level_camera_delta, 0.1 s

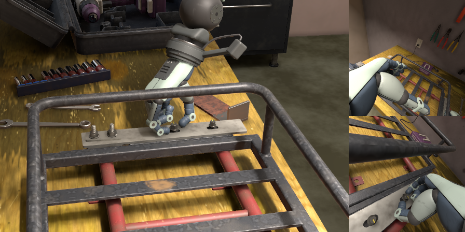R 12 500 808, 18 97 -15, -81 7 -58, 11, tips 14 23 90, 15 56 92, 5 37 62, -8 34 55. L 243 118 583, -71 53 46, 44 -17 88, 81, tips 13 10 103, 18 -89 104, 3 -89 105, -11 -90 102. Camera 1470, 1 50 86, 100 -2 0

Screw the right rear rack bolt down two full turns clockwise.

R499499501500484500499t500501500i500500500m500500500r500500500 L500500500
